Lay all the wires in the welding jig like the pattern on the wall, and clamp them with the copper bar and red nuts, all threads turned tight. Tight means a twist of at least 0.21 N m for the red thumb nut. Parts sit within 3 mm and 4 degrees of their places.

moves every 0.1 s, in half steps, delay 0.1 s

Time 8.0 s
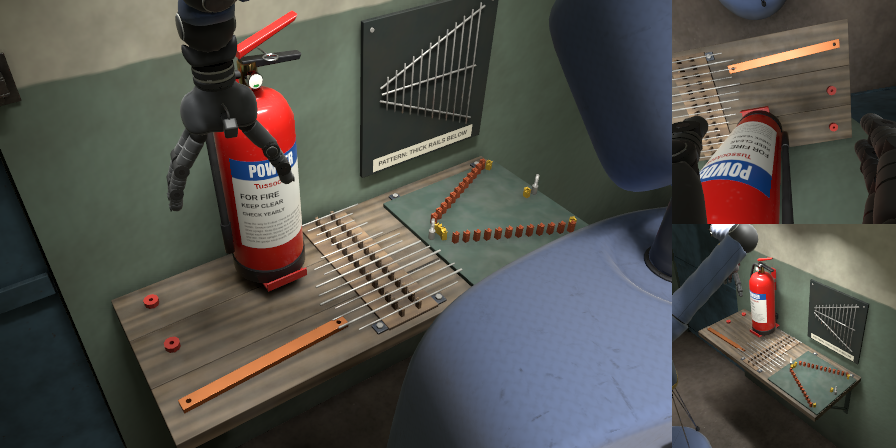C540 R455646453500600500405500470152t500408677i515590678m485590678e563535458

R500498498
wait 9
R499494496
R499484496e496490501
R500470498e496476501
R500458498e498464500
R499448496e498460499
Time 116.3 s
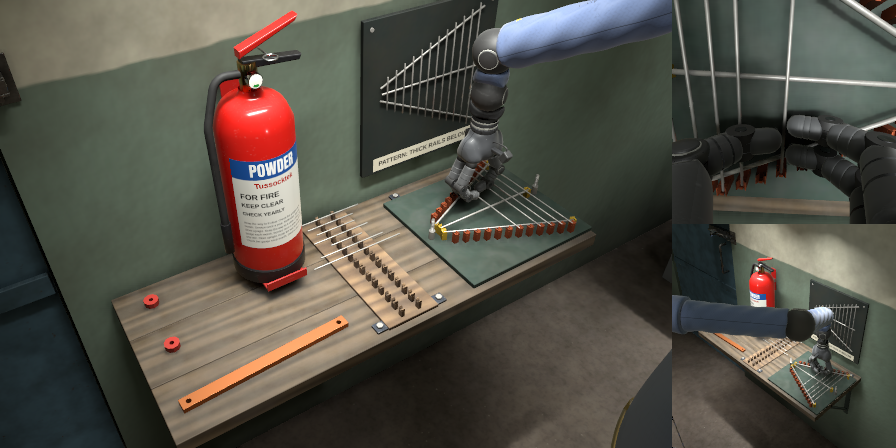C540 R578723548501600500414501449004t500486659i515512660m485513660e654583490

R499474496
R490472492500508500500
R483474488500520500500
R473476482500528498500
R466480478500534500500
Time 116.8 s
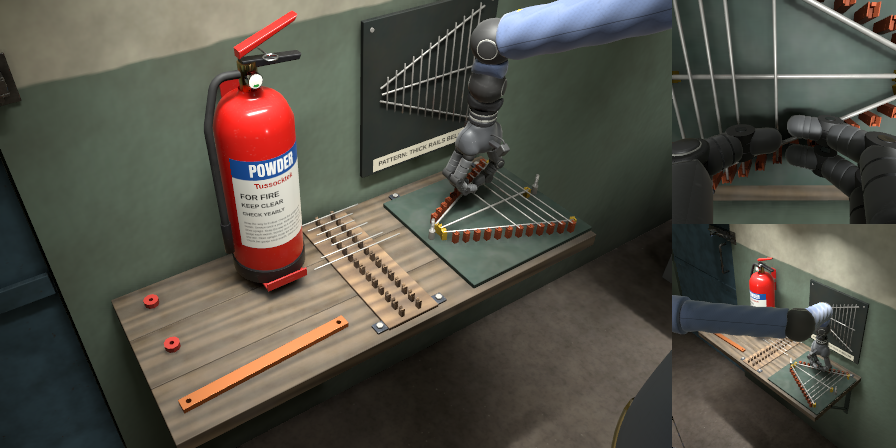C540 R576717546501600500410501457004t500486659i515512660m485513660e655582489

R458482473500536500500
R456484472500538500500
R449486467500540500500
R443488463500540500500
R437490462500538500500
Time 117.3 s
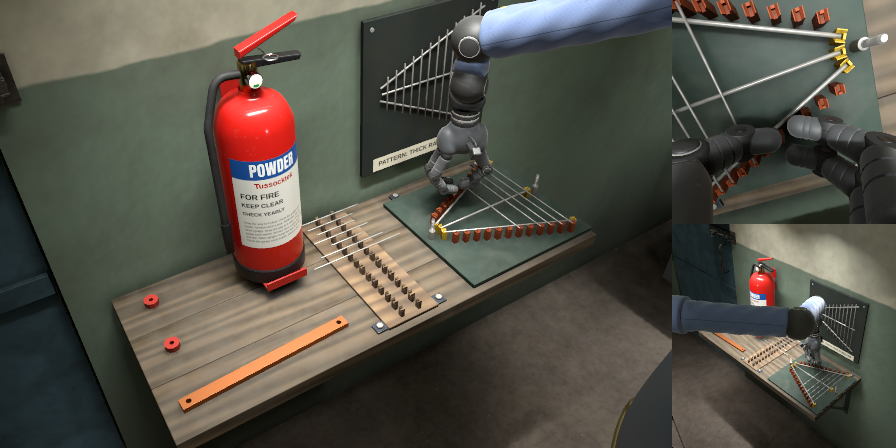C540 R564714539501600500401501490004t500486659i515512660m485513660e651583491

R436492460500538500500e456512515
R436496456500540500500e454510515
R436498456500540500500
R435500454500540500500
R435502454498540500500
